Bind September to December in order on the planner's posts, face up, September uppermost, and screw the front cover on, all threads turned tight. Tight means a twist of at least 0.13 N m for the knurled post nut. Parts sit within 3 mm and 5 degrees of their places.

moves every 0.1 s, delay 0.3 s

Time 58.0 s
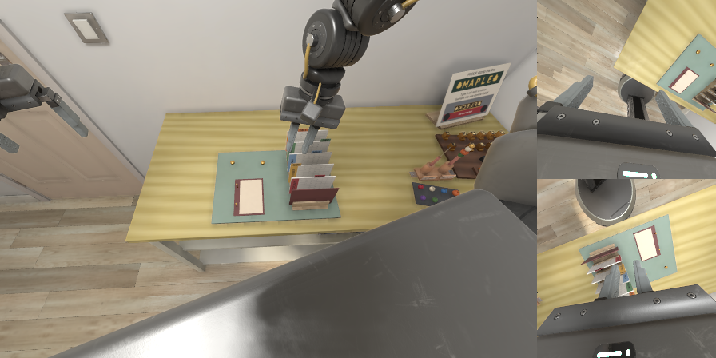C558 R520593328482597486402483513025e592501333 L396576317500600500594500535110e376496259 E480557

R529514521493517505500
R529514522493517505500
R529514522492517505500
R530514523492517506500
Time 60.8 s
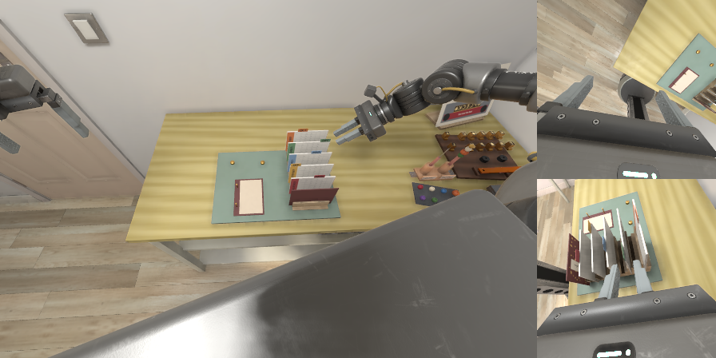C558 R556624366426567496494500600025e636549316 L396576317500600500594500535110e376496259 E480557

R482515499
R484514499
R488510499
R493506499
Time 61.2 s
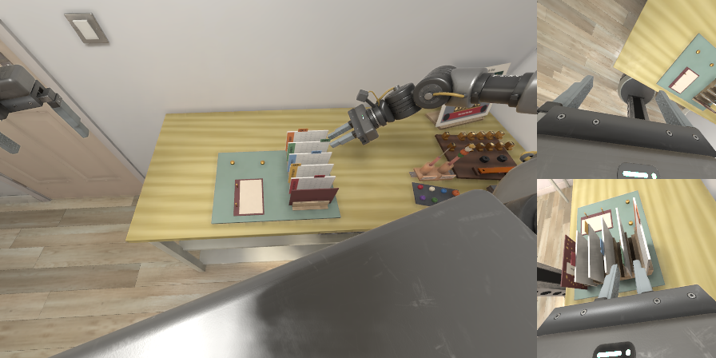C558 R550629365426567496494500600025e633550320 L396576317500600500594500535110e376496259 E480557

hold
hold
R500499500500500500475
hold
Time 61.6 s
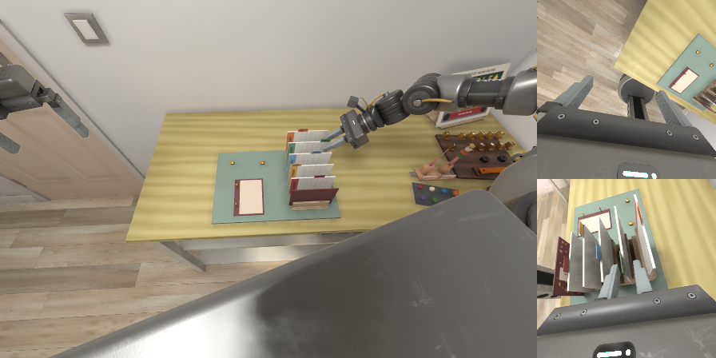C558 R547632365426567496494500600025e631551322 L396576317500600500594500535110e376496259 E480557

hold
hold
hold
hold
hold
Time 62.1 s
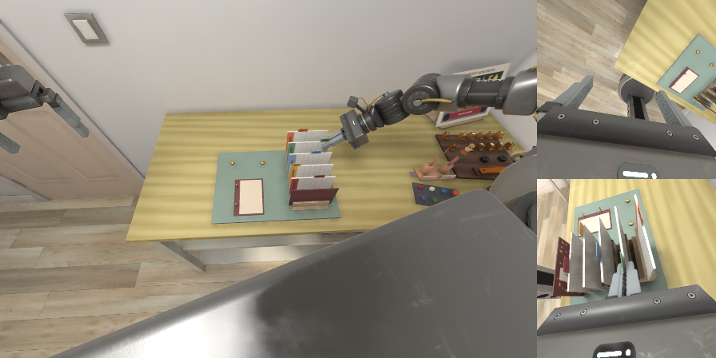C558 R547632365426567496494500600004e631551322 L396576317500600500594500535110e376496259 E480557

hold
R500489500e502492499
R500477500
R498465499499502502500
R495461499496505504500
R491463499493508508500
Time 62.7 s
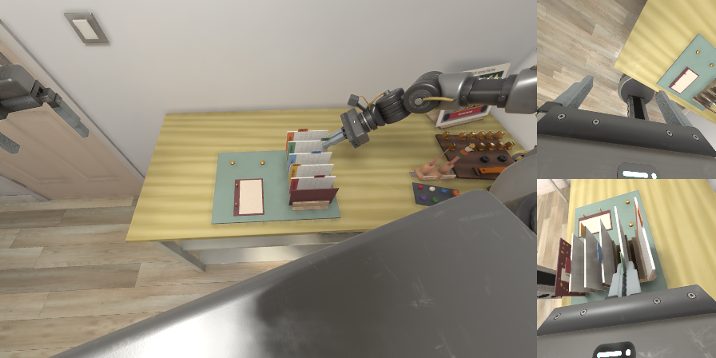C558 R546627365426567496494500600004e632549321 L396576317500600500594500535110e376496259 E480557

R488469499491511511500
R488475499490513512500
R487476498490513513500
R486476498490513513500
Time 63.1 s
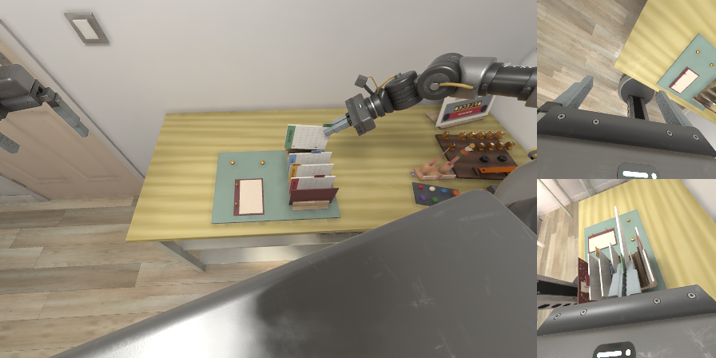C558 R543613365420560499504508600004e636547316 L396576317500600500594500535110e376496259 E480557

R486478496490513512500
R485481495490513512500
R485486493490514512500
R483491490490514512500
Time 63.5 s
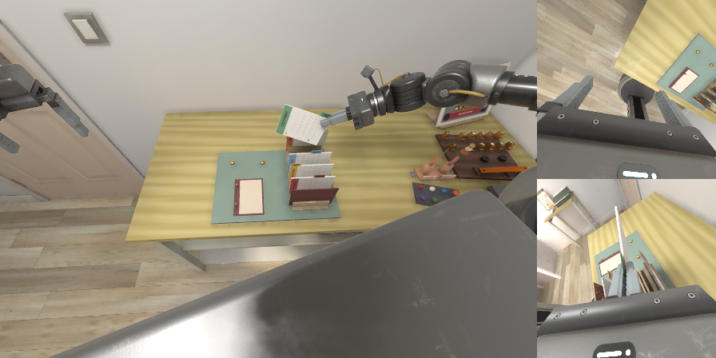C558 R538604364411546507520524595004e639550312 L396576317500600500594500535110e376496259 E480557

R481495486489514512500
R480500483489513511500
R478506479489514511500
R476512476489514510500
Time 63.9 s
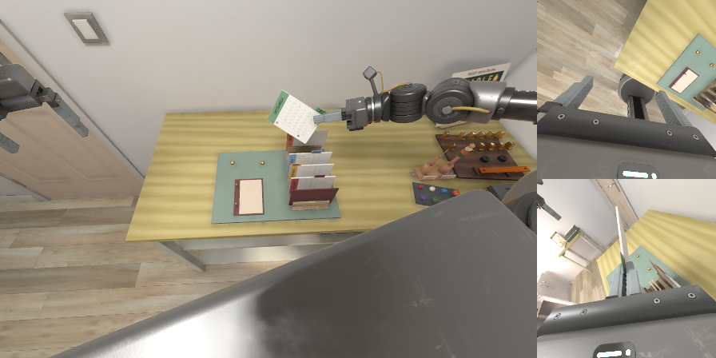C558 R531600360407533519532541585004e641552309 L396576317500600500594500535110e376496259 E480557

R475517473489514510500e487514518
R474519472489514510500e481521524
R474520471489514510500e475534525
R475520471489514509500e473548520
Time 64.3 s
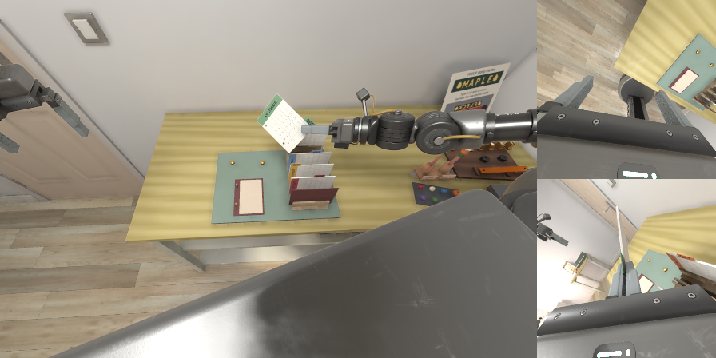C558 R522604351408524532540559571004e638557312 L396576317500600500594500535110e376496259 E480557

R475520471489514510500e468561515
R475520471489514510500
R475520471489514510500
R475521471488515509500
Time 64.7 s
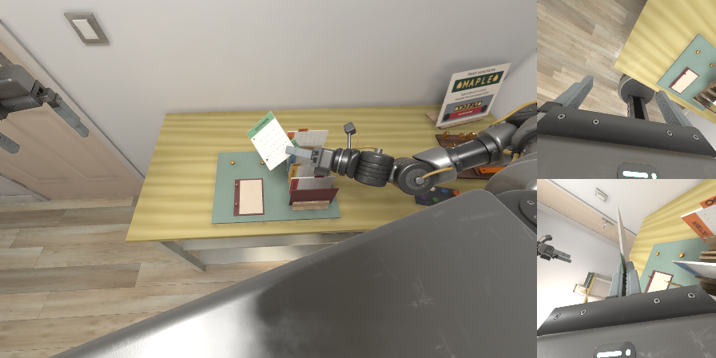C558 R512612339413518546543574552004e628574321 L396576317500600500594500535110e376496259 E480557

R475521471488515510500e453588465
R476523472488515510500e456585447
R477525474488514510500e462572437
R479532483488512511500e473551443
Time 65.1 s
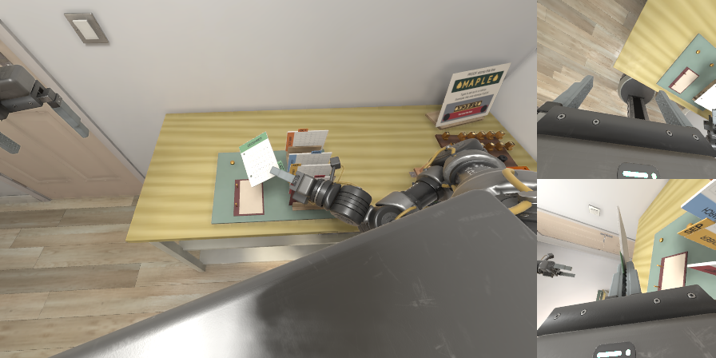C558 R502620327421516559541586531004e610607315 L396576317500600500594500535110e376496259 E480557

R481539492488509511500e486531455
R487541500490505509500e496515472
R492536503492502507500e499506488
R496528503495500504500
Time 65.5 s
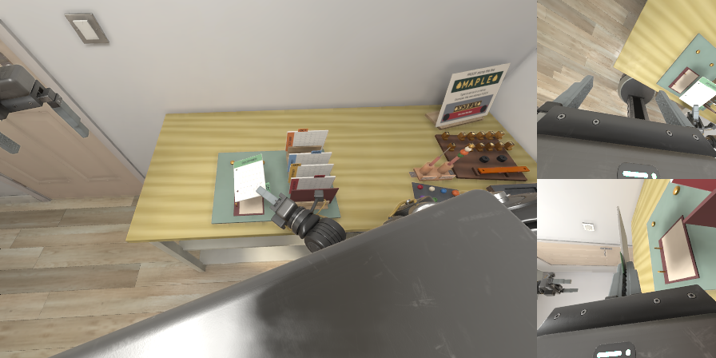C558 R493633321430516569531595509004e598629294 L396576318500600500594500535110e376496259 E480557

R498521502
R499512500499500500500
hold
hold
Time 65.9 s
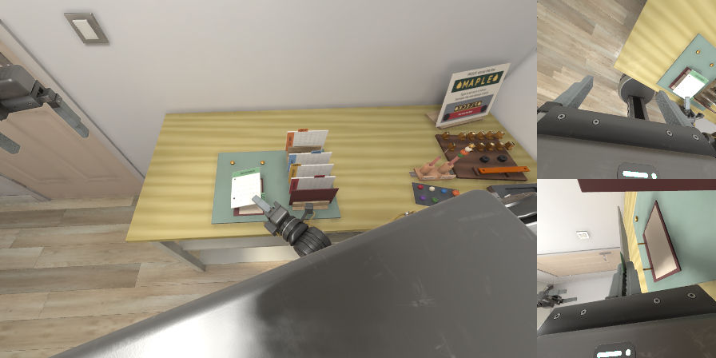C558 R491645321430517569524597501004e598630290 L396576317500600500594500535110e376496259 E480557

hold
R502504500
R502509500
R502511499500501500500
R501510499
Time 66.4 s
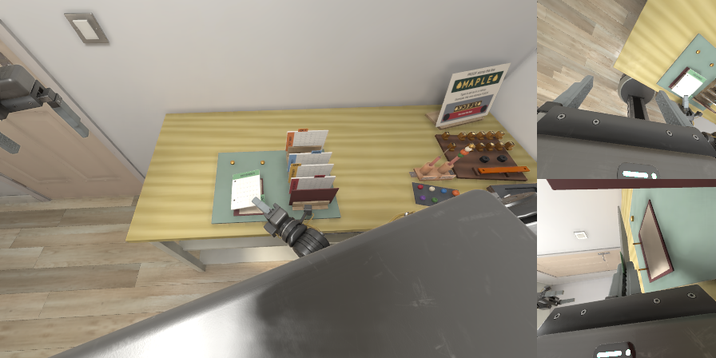C558 R491646321430517569524597501004e598631290 L396576317500600500594500535110e376496259 E480557

R500509500
R500508500
hold
hold
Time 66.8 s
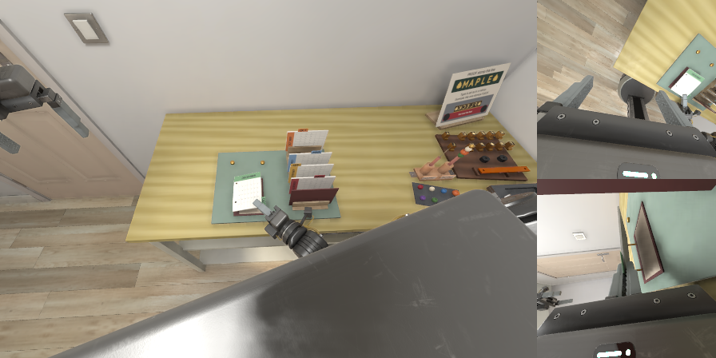C558 R491650321431517570524597501004e598631289 L396576317500600500594500535110e376496259 E480557

hold
R500500500500500500540
R500500500500500500540
R500500500500500500540
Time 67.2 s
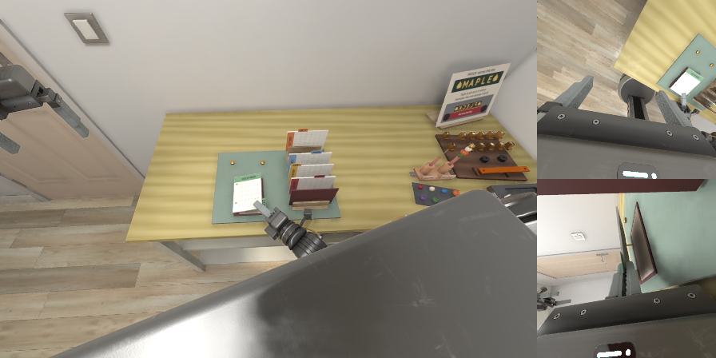C558 R491652321431517570524597501004e597631289 L396576317500600500594500535110e376496259 E480557

R500500500500500500527
hold
hold
R501499499
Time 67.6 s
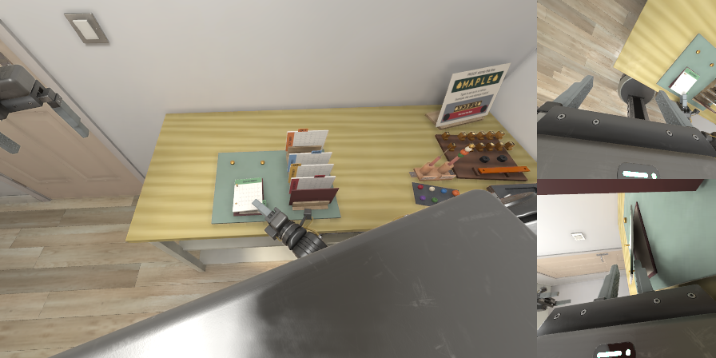C558 R491652321431517570524597500041e597631289 L396576317500600500594500535110e376496259 E480557

R507498493
R514496486
R521493481501498499500
R524489480503496498500
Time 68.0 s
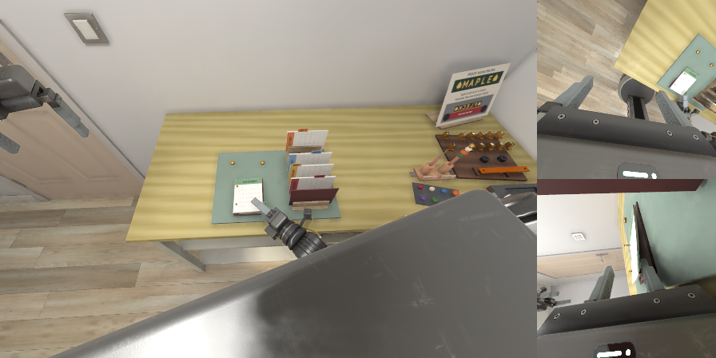C558 R492652321431517570524597501046e598631288 L396576317500600500594500535110e376496259 E480557

R525482484505492496500
R524476490508488493500e537470518
R524472495509486492500
R524472496509485492500
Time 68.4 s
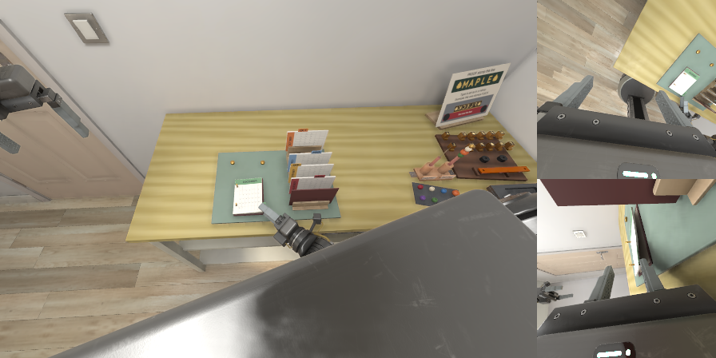C558 R500648314428517568526596504046e609626286 L396576317500600500594500535110e376496259 E480557

R525473497510485492500
R526476498510485492496
R528478501510485491500
R529480505510485491492
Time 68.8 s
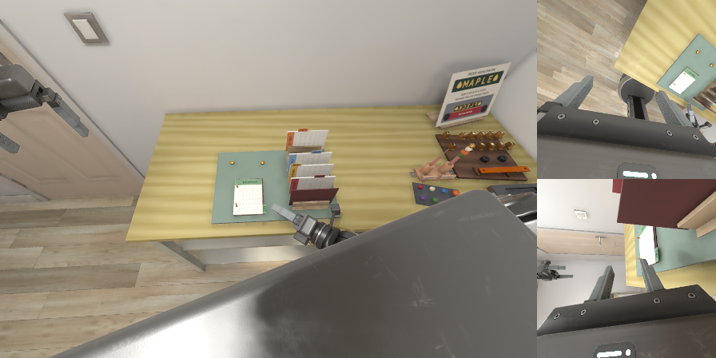C558 R510637311419518555535592521046e624610295 L396576317500600500594500535110e376496259 E480557

R531482508510485491500
R532484510510486491496
R533485512510486491500
R533486513511486491496
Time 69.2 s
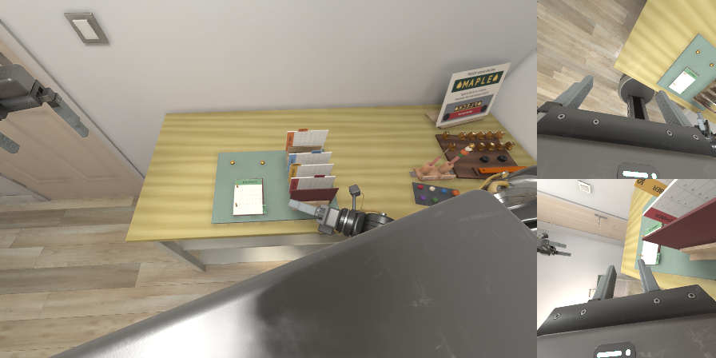C558 R521629312411522540539583541038e639584300 L396576317500600500594500535110e376496259 E480557

R534487514511486491500
R533488513511486492497
R531489513511486491500
R528491513511486491500
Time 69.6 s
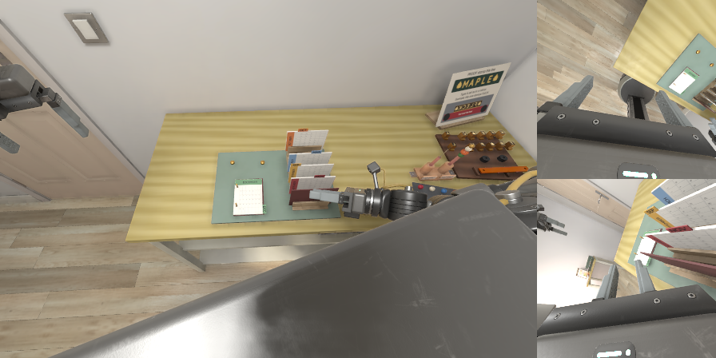C558 R534623317408529527539570560030e647560296 L396576317500600500594500535110e376496259 E480557

R525494513511486491500
R522497512511487491497
R519500512512487491500
R517502512512487491500
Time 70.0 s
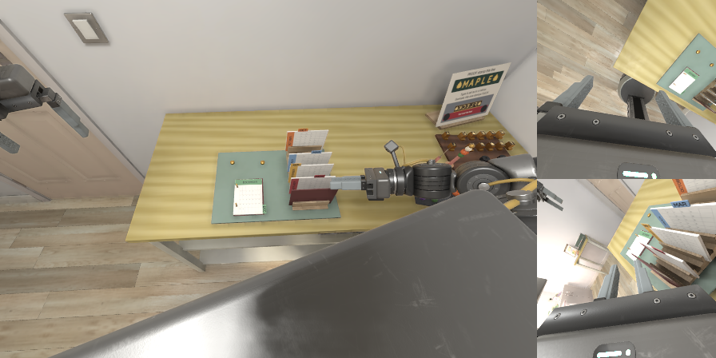C558 R546619322408537514534555576027e651547290 L396576317500600500594500535110e376496259 E480557

R515505512512487491500
R512507511512487491500
R509509511512488492500
R507510511513488492500
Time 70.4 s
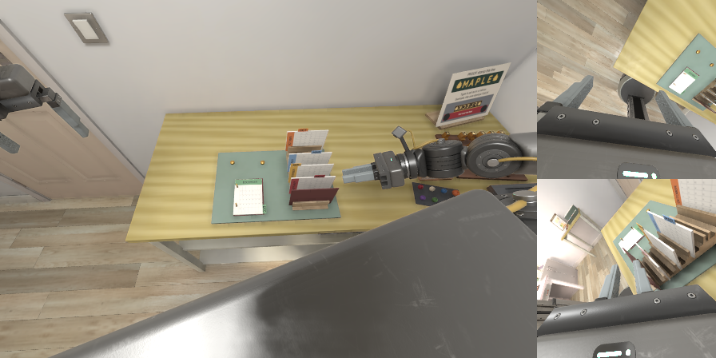C558 R554619327412546504524538589024e651545289 L396576317500600500594500535110e376496259 E480557

R507511511513488491500
R507511511513488491500
R505513511512488491500
R503514510512488492500
